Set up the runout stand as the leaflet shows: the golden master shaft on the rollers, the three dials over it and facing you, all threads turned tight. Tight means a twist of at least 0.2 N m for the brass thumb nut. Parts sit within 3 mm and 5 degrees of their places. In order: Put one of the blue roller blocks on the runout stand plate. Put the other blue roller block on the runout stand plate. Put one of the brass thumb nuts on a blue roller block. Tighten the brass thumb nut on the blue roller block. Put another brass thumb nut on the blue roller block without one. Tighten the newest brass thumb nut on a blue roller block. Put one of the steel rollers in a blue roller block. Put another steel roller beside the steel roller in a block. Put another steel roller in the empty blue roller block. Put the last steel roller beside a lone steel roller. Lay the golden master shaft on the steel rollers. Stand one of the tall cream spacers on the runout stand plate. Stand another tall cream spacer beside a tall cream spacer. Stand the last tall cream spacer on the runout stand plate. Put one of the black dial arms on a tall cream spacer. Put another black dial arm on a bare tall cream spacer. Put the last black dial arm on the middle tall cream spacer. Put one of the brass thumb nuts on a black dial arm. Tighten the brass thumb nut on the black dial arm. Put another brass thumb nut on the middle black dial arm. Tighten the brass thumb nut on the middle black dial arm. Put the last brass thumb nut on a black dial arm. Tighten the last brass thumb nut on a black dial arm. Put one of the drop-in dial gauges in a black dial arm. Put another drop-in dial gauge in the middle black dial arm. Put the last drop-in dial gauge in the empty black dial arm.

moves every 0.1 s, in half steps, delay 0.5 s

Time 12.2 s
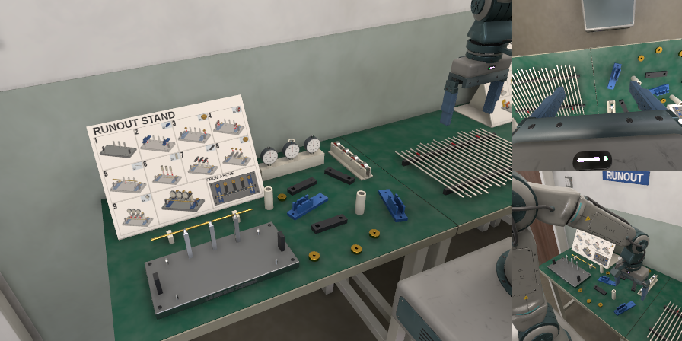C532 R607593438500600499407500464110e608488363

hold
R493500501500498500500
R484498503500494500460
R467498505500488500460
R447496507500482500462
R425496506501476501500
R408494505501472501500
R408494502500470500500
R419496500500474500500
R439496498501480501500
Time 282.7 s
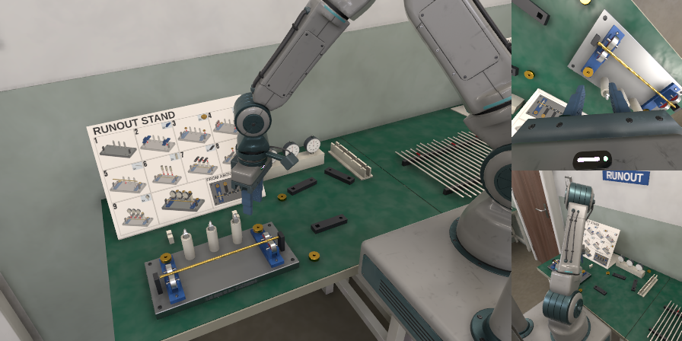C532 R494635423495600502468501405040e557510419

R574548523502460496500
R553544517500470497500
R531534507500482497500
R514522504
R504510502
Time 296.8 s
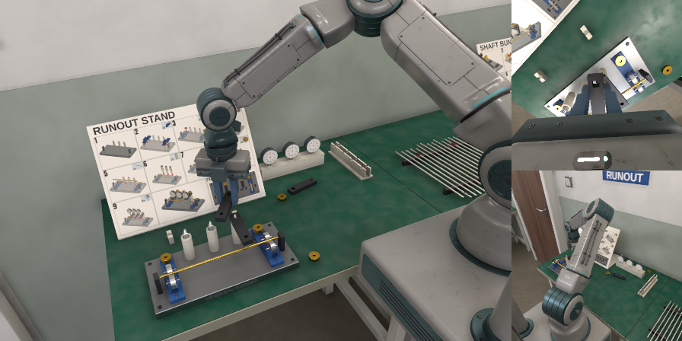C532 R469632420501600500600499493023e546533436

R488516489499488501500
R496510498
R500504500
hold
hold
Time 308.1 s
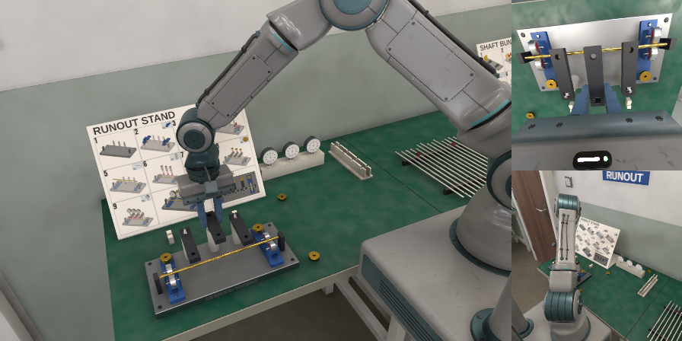C532 R465638412500600500407500463023e533522408

R500510500
R501512499
R501512499
R500510500
R500508500
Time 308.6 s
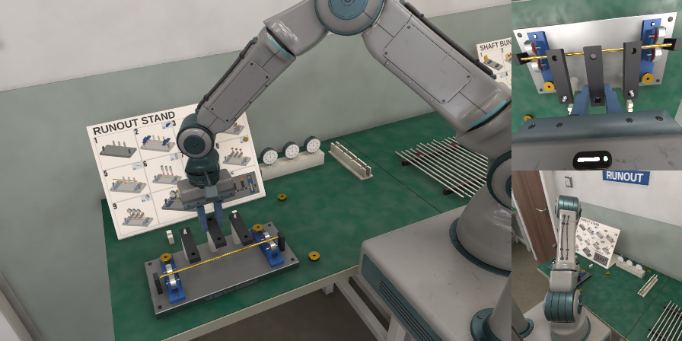C532 R465641412501600500407501463023e532524408

hold
hold
hold
R501500501500500500510
R501500501500500500509
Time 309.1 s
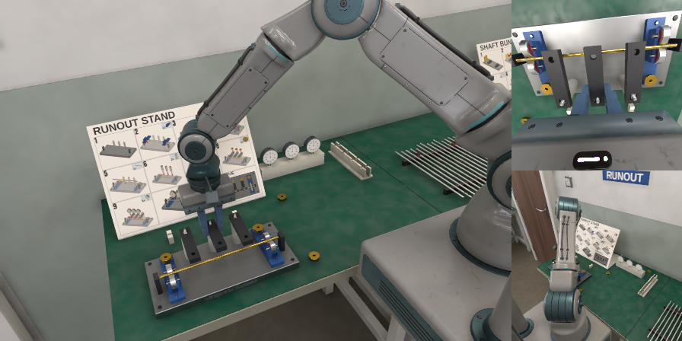C532 R465644412501600500407501463023e531526409

hold
R501500499
hold
hold
hold
R500494500
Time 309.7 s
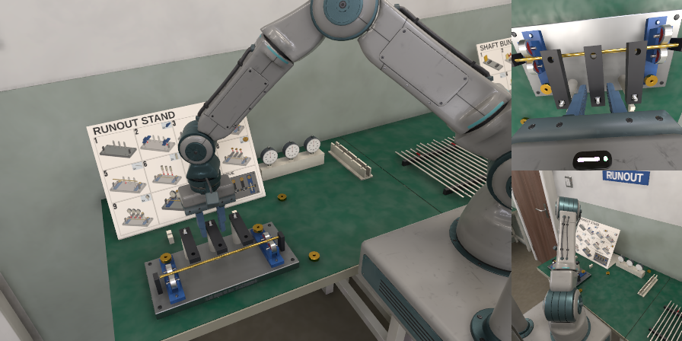C532 R465644412501600500407501463032e531526409

R500484500
R504468499500498500500
R513454499500494500508
R534450496500482500500
R557454495500470500500
R583474493500458500500
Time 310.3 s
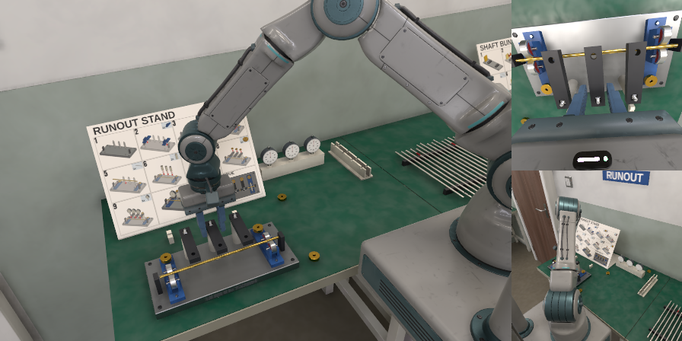C532 R465643412501600500407501463032e531526408

R602494492500448500500
R610514491500444500500e559462515
R610526491500442500500e552472516
R607538491501444499500e539482514
R601544490501446499500e526490511
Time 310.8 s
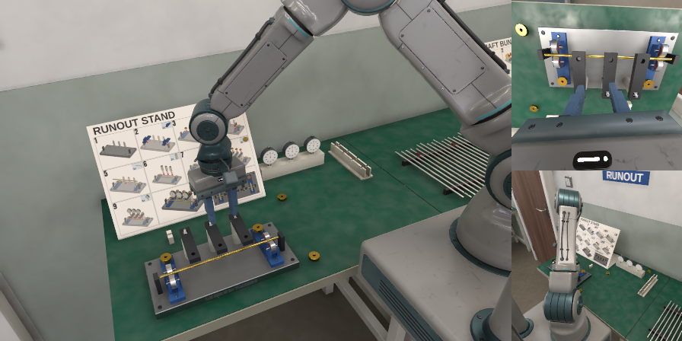C532 R477632411500600500417501444040e543514408

R595554490499450499500e509500510
R587560492499456499500e493508507
R570560494500464500500e477514502
R550554496501474499500
R530540497501484499500
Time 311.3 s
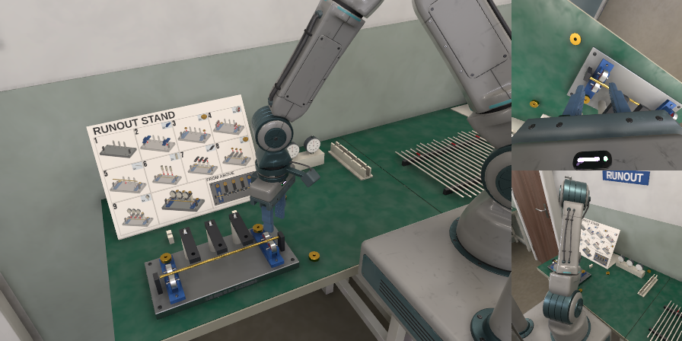C532 R506639408500600501457501410040e555507411

R513526499
R506512500
R501504501500500500500
hold
hold
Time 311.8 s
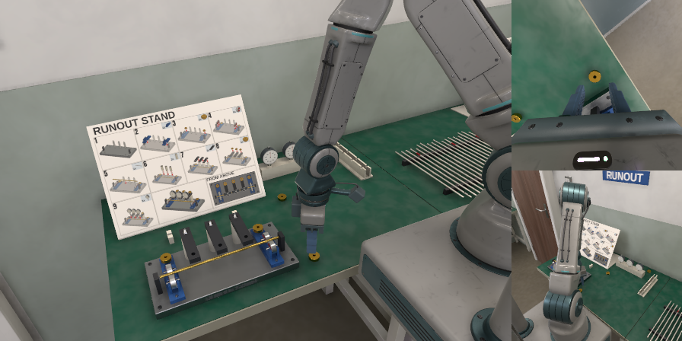C532 R522653407500600500485500401040e549510411

R500508500
R499518501
R500532503
R498538504
R500530503
R500518503
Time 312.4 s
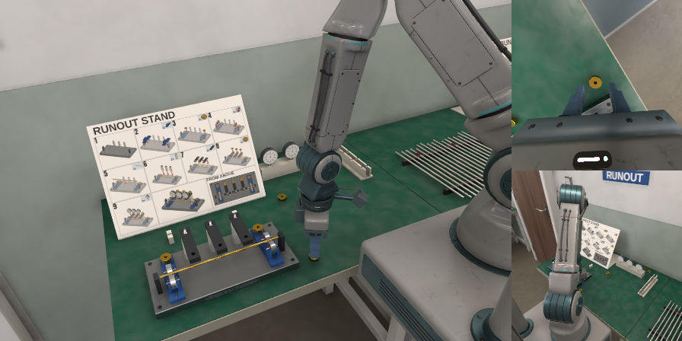C532 R523656407500600500486500401040e546512410

R501508501
hold
R500500500
R500500500500500500460
hold
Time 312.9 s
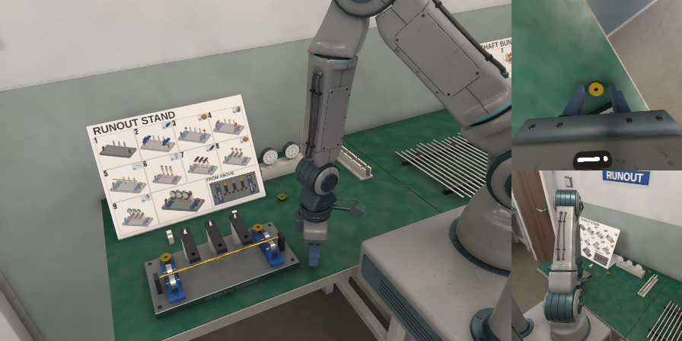C532 R523663407500600500486500401040e538517407

hold
hold
hold
hold
R501494499
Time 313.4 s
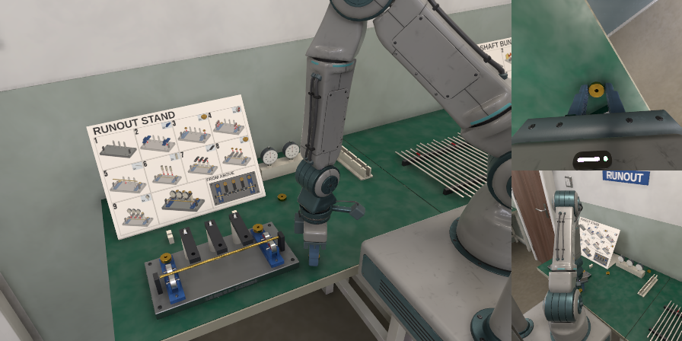C532 R523664407500600500486500401025e537518407

R500484500500498500500
R496470501500490500500
R487456503500478500500
R475444508500456500500
R465436512499436499500
R455438516499422499500
R448444517500412500500
R445452517500406500500
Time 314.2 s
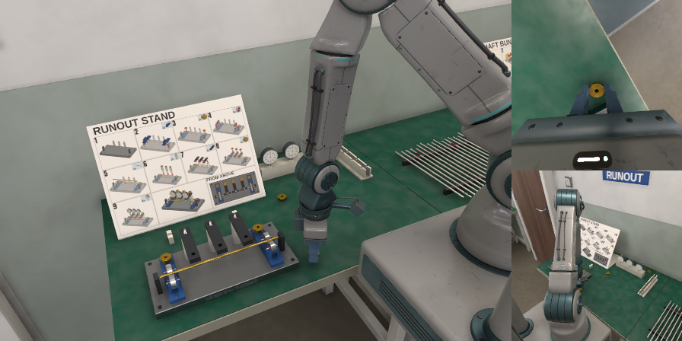C532 R522659407500600500491500400025e544514411

R445456517500404500500
R445460517500404500500e518530551
R445464517500404500500
R445470517500406500500
R445474517500406500500
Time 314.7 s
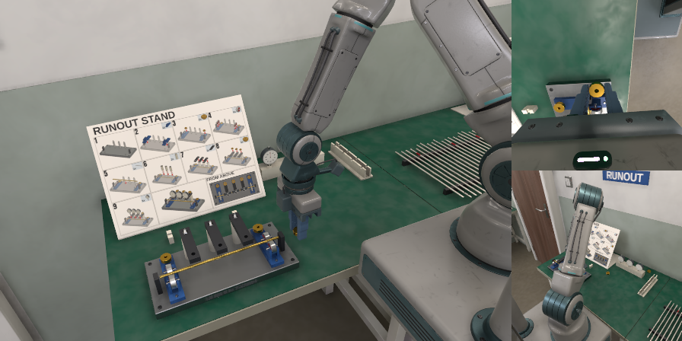C532 R510643411500600500555500417025e560512425

R445480517500406500500
R445486517500406500500
R447492515501408501500
R451500514501412501500
R460508512500428500500e479552524
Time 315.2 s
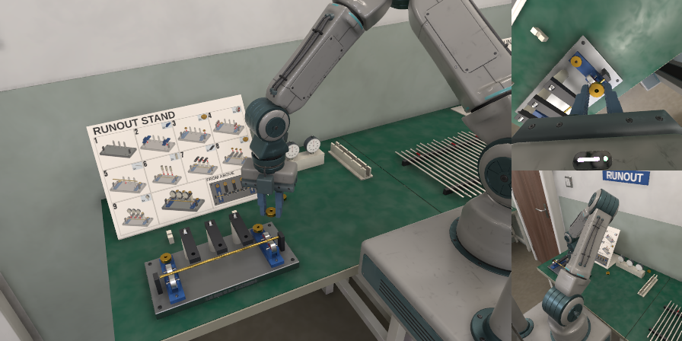C532 R495634416500600500599500490025e562522437

R470516511500448500500e482546519
R481520506500470500500e487528509
R493518501500486500500
hold
hold
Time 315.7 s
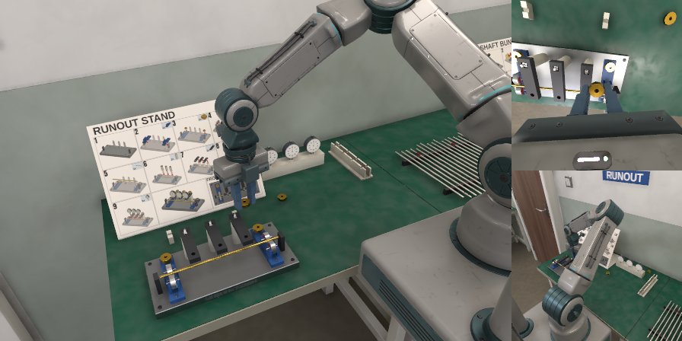C532 R481631420500600500574500567025e557535445

hold
R500500500
R499504499500500503500
R497506497
R499508499
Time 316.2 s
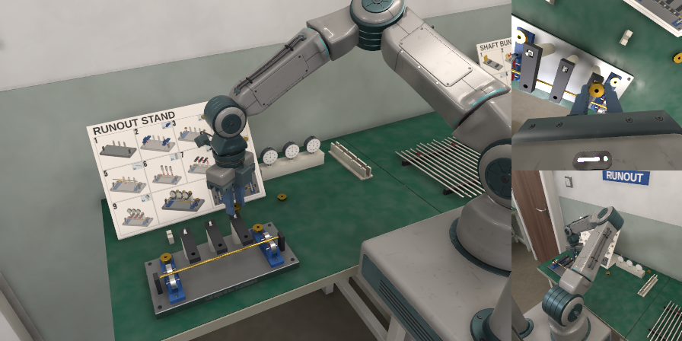C532 R478635421500600499559500580025e554539446

R499510499
R500510500
R500508500
R500508500
R500510500
R500500500
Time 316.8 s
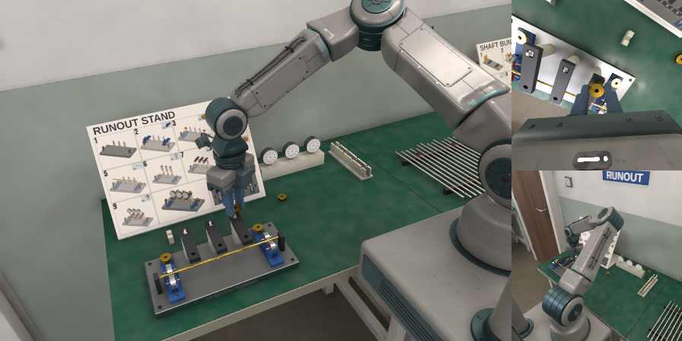C532 R478637421499600499559501580025e554540446

hold
hold
hold
hold
hold
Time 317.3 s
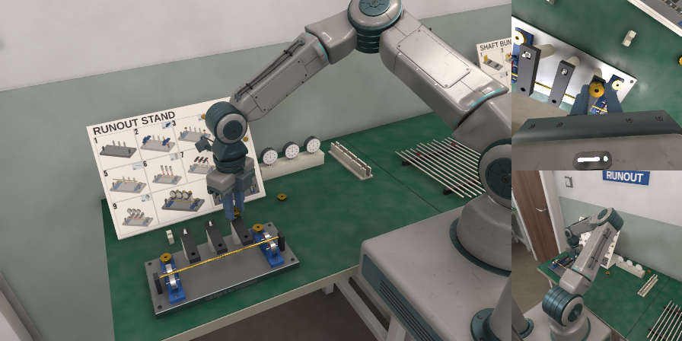C532 R477638421499600499560501580025e553540446

R501500499500550500500
R501500499500600500500
R501500499499620499500
R501500499499620499500e490472474
R503498500500622500500
R503498500499622501500
R503498500499622501500
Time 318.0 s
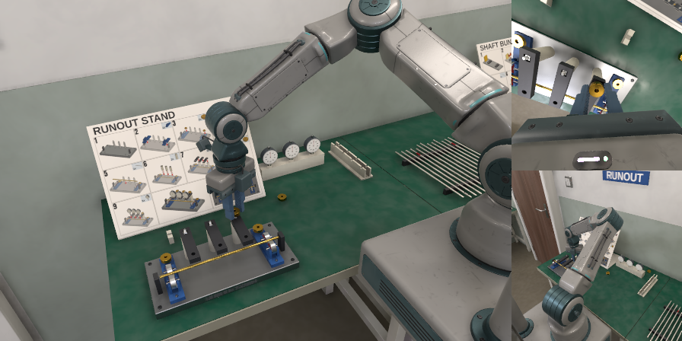C532 R477638420499600500577501563025e552537443

R503498500497622500500
R504498499499622499500e488474465
R504498499499622499500
R504498499499622499500
R503498497497622500500
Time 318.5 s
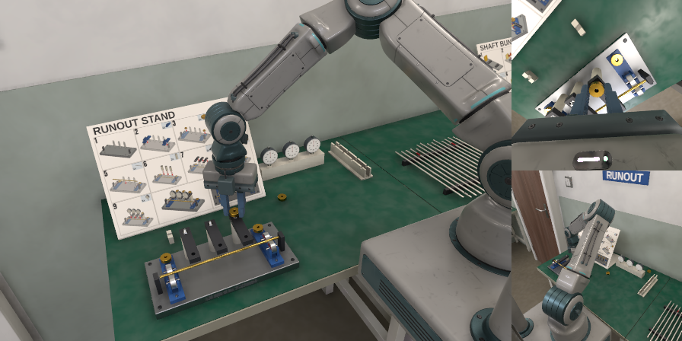C532 R477638420499600500591501458025e549529435

R504498496497620500500
R504498496497620500500
R504498496496622498500
R503498495496622498500e486488464
R503498495497622500500
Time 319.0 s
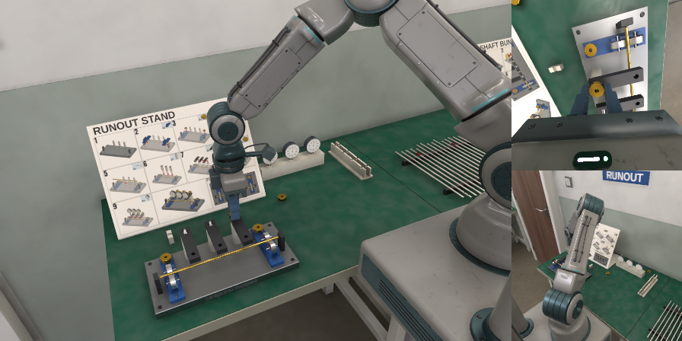C532 R477639421499600500513500401025e546523427

R503498495496622501500
R502498493496620501500
R502498493497620500500
R500498494497622500500
R499498493499622501500
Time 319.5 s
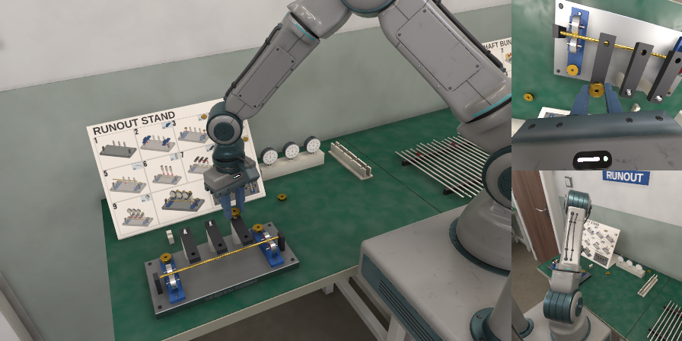C532 R477639421500600500411500455025e541518413

R499498493499620501500e488496462
R499496493497612500500
R497494494497572503500
R497494494499528501500
R498492494
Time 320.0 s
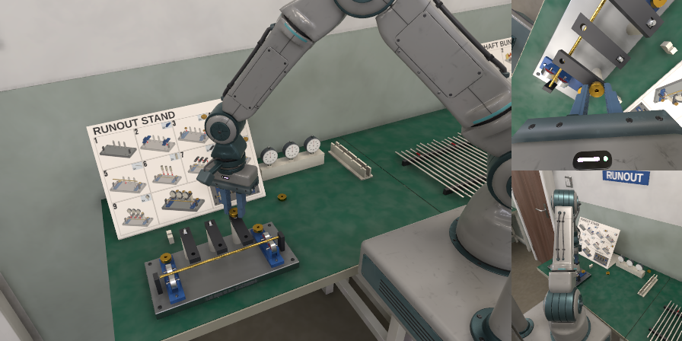C532 R478639421500600500421500562025e536516402

hold
hold
R501498499500500500500
hold
hold
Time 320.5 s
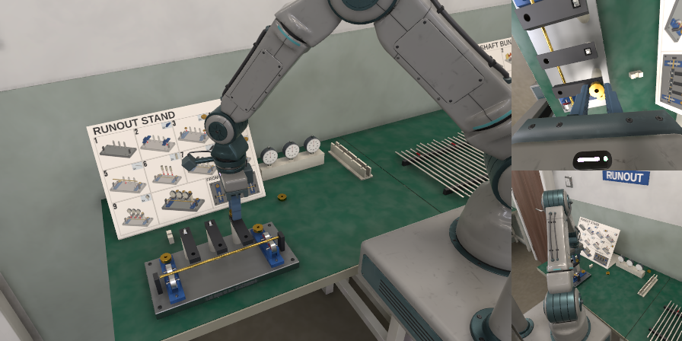C532 R478639421500600500476500597025e535516397

hold
R500500500500500500500
hold
hold
hold
R500500500500500500510
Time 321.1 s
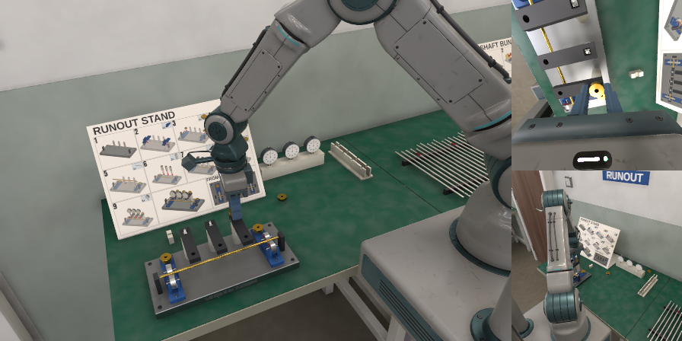C532 R478639421500600500476500597025e535516397

R500500500500500500509
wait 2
R501498499500486500500
R500496497500442500500
R499494496500400500500
R499496499501382501500
R500498500501380501500
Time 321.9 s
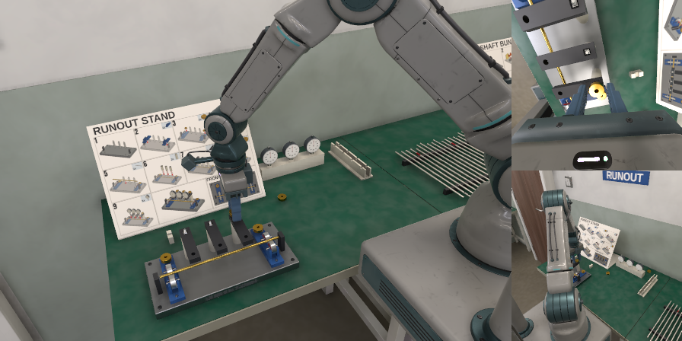C532 R478639421500600500476500597034e535516397

R500500500501380499500
R500500500501380499500e516510548
R500502500500380500500
R501500501500380500500
R500500500503380500500
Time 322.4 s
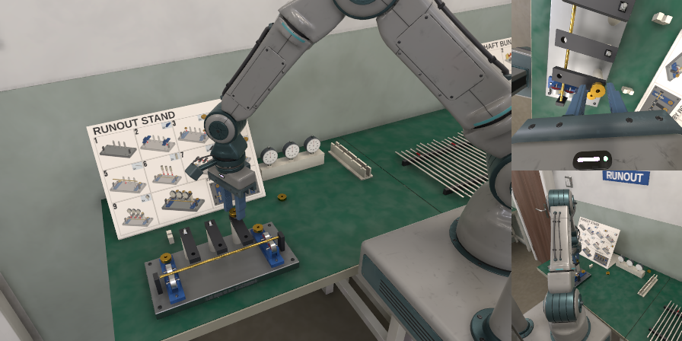C532 R478638421499600500417499556034e538516405

R500502500503380500500
R503502500500378500500
R501500501500378500500e518520548
R500500500501380499500
R500500500503380500500
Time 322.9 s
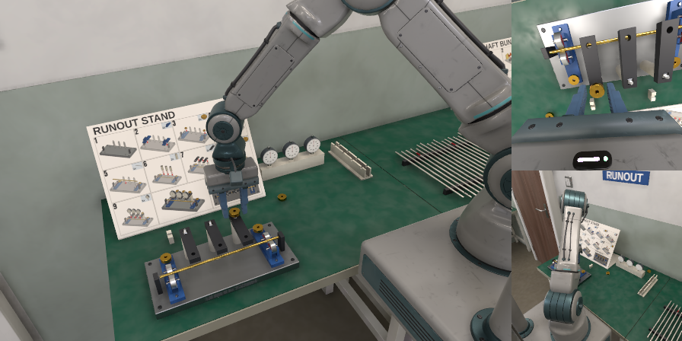C532 R478638421499600500413499450034e542519416

R500502500501380501500
R501502501500380500500e516528545
R501500501501380499500
R500500500501380499500
R501500499503380500500
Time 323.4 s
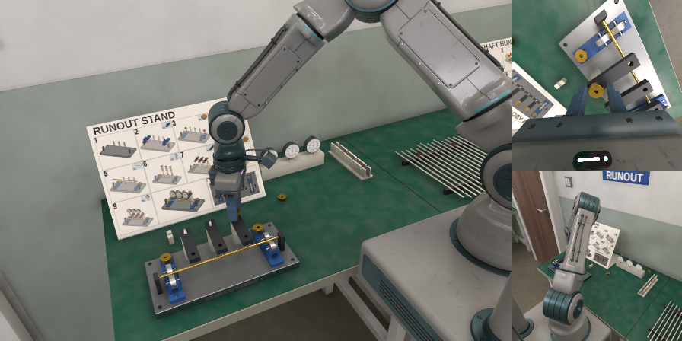C532 R478638420500600500508500400034e546524427

R501502501501378501500e515534538
R501502499500378500500
R500502500501380499500
R500500500501380499500
R500500500500390500466e511532528
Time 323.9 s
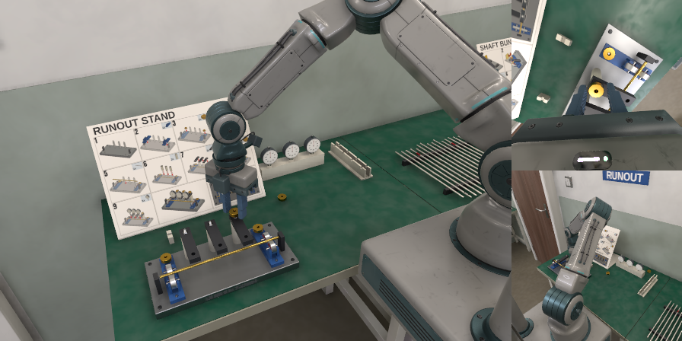C532 R477638421500600500593500463034e550531437

R501500501500434500500
R503500500500478500500
hold
R503500500500500500500
hold
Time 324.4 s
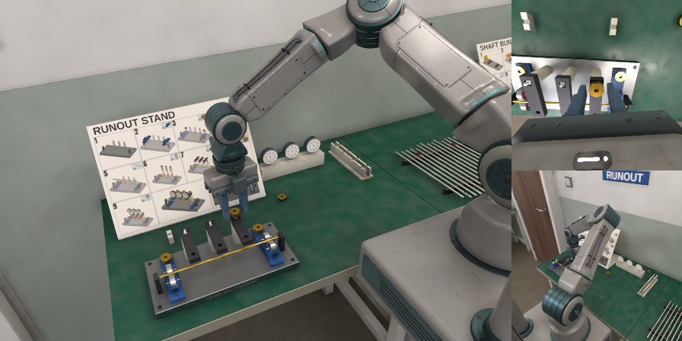C532 R477639420500600500580500560034e552538444

hold
R501500499500552500500
R501500499500602500500e493474480
R500500500500620500500
R501500501499622501500
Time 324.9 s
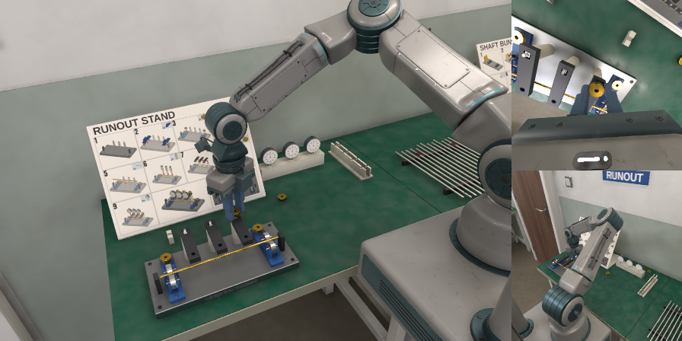C532 R477638421499600500559501581025e553540446

R503500500499624501500
R503500500499624501500
R503500500499624499500e489472467
R503500500499622499500
R503500500499622499500
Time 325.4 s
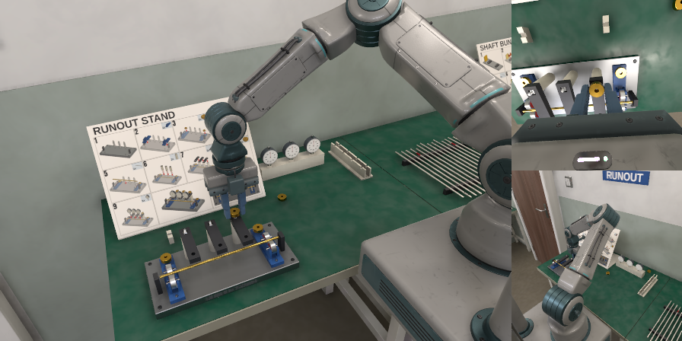C532 R477639420499600500599501514025e551534441

R504500499499624499500
R504500499497624500500
R504500499497622500500e487478464
R504500499497622500500
R504500496497624500500
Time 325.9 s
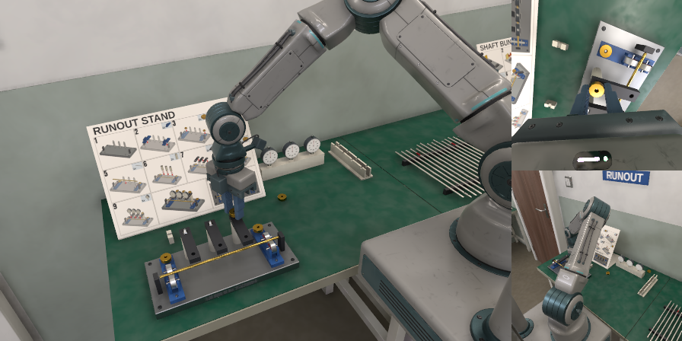C532 R477639421499600500555500417025e548527431

R504498496497624500500
R503498495496622498500
R503498495496622498500e486490464
R502498493497624500500
R502498493497624500500
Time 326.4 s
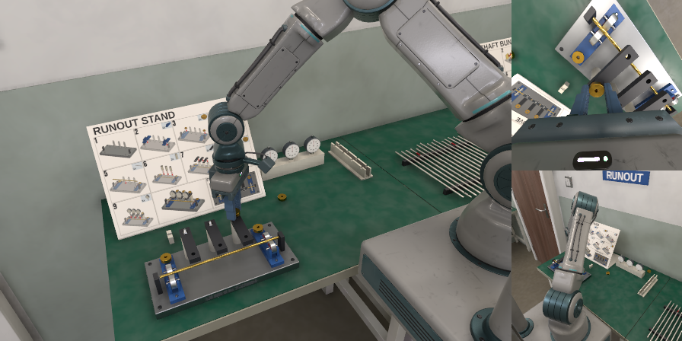C532 R477639421499600500459500409025e544521423

R500498492497622503500
R499498493497622503500
R499498493496622501500
R499498493497622500500
R498498491497622500500e485498462
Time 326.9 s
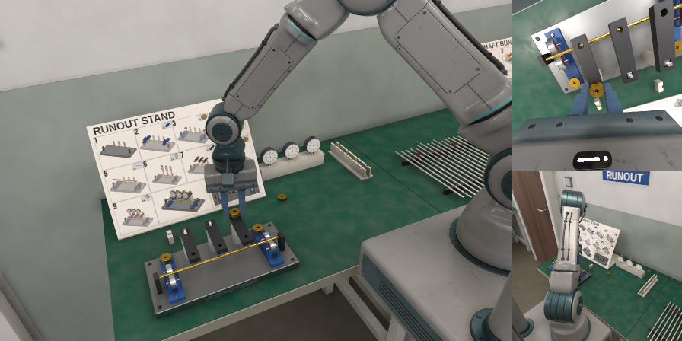C532 R478639421500600500400500510025e539517409

R496498493497624500500
R496498493497616500510e482502449
R496498493499572501509e485502459
R497498497499528501500e495500483
hold
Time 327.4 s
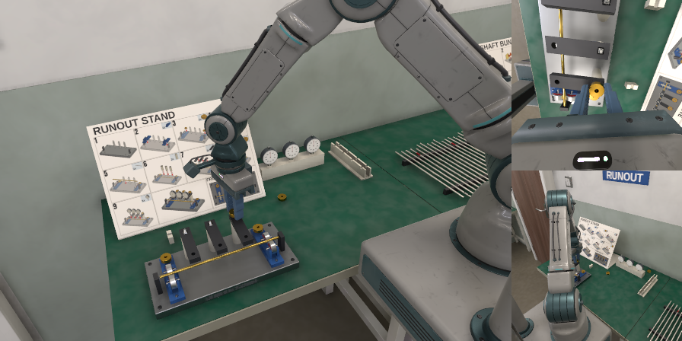C532 R478639421500600500455500589025e536516400

R501500501500492500500
R500500500501450501500
R501500501501406501500
R501498501503384500500
R500500500503378500500
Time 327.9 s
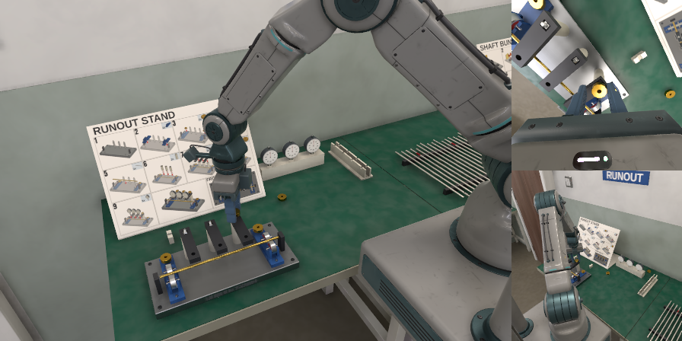C532 R478639420500600499520501598034e532517391

R500500500501378499500
R501500501501380499500
R501500501500380500500e518504548
R501500499500380500500
R501500501501380501500
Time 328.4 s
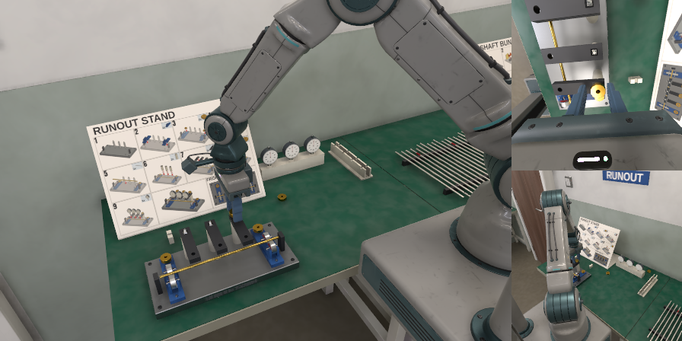C532 R477639420499600500443499582034e535516398

R500500500503380500500
R500500500503380500500
R500500500501378499500e518514548
R501500501501378499500
R500500503500380500500
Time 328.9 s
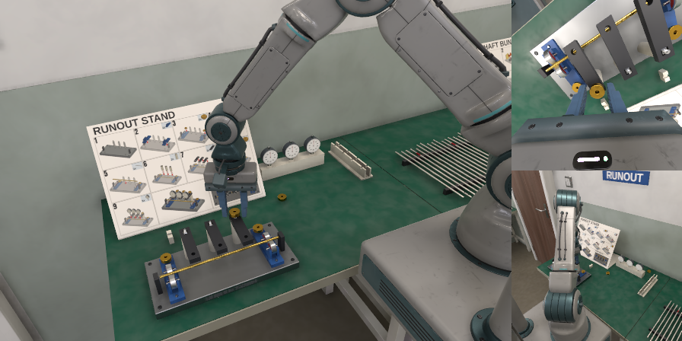C532 R478639421499600500401499484034e539517410

R501500499500380500500
R501500499501380499500
R501500501503380500500
R501500501501380501500
R501502501500380500500e516530545
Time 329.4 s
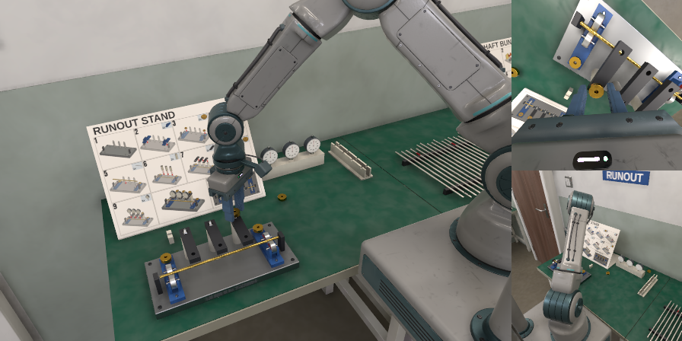C532 R478639421499600500472500404034e544521421

R500502500501380499500
R500500500501378499500
R501500499501378499500
R501500501501380501500e515532538
R500502500501380501500
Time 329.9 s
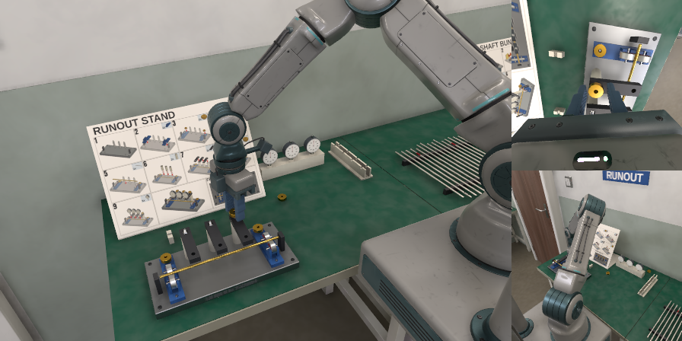C532 R478639421499600499574500433034e548527432

R501500499500380500500
R501500499501388499466
R500500500500428500500
hold
R501502501500496500500
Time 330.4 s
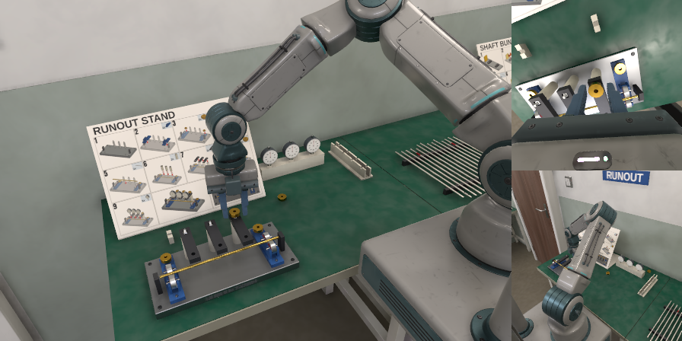C532 R478639421499600500592501538034e551535441

hold
hold
R500502500500550500500e496492493
R500502500500600500500
R500500500500622500500
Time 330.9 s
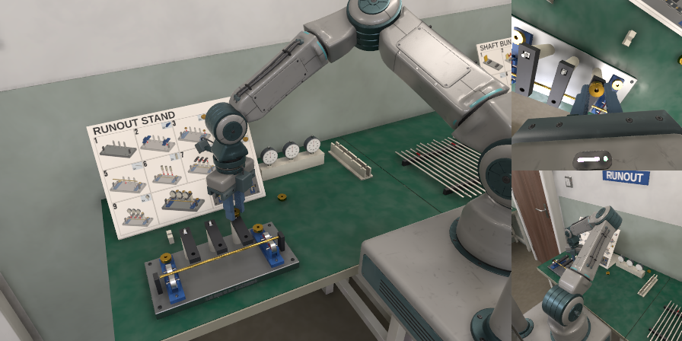C532 R478639420499600500559501581024e553539445

R501500501499622501500
R501500501499622501500e490472471
R501500501500622500500
R503500500499622499500
R503500500497622500500
R504500502497622500500
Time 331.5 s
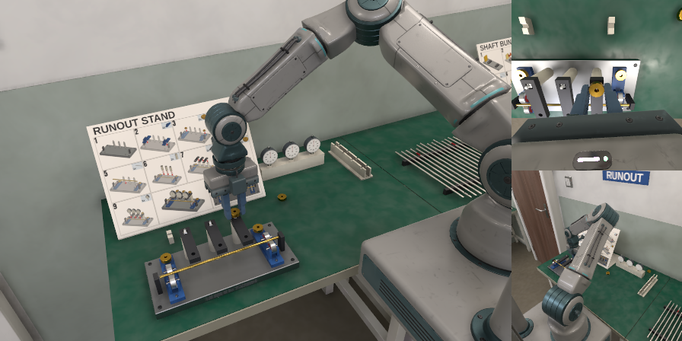C532 R477639420499600500597501524024e550533439

R506500500499622499500
R504500499499622499500e485478462
R504500499499622499500
R506500498499622499500
R506500498496622498500
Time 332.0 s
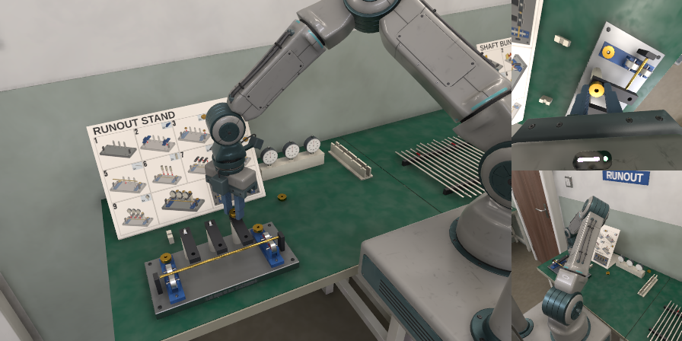C532 R477639421499600500572501431024e548527432

R504500496496620498500
R503500495497620500500
R503500495497622500500
R502500493497622500500
R502500493496620501500e488492462
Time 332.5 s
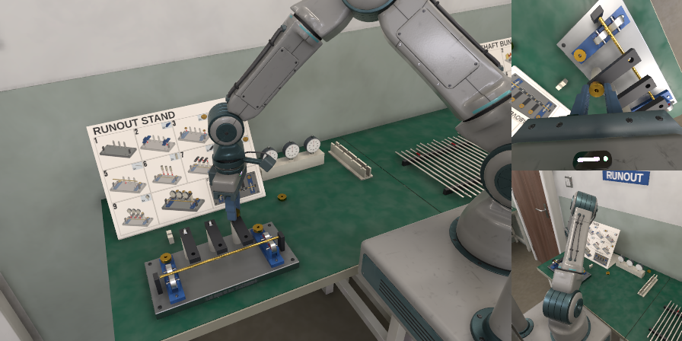C532 R477639421499600501458500409024e543520419

R500500492496620501500
R500500492497622500500
R498498491497622500500
R498498491497620500500
R498500491497620500500e486500464
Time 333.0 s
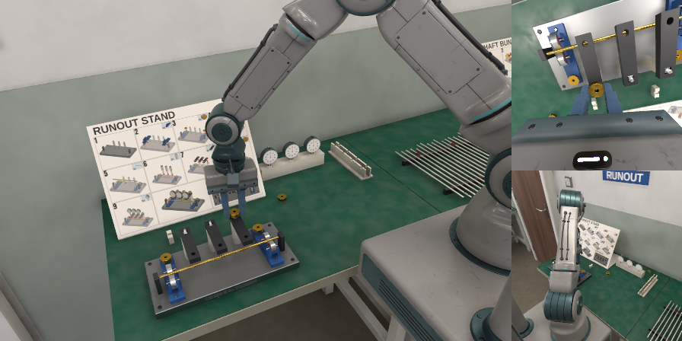C532 R478639421500600500400500499024e538517407

R496500493499622501500
R496500493497614503510
R496498493497570503500
R495498494499526501500
R500500503
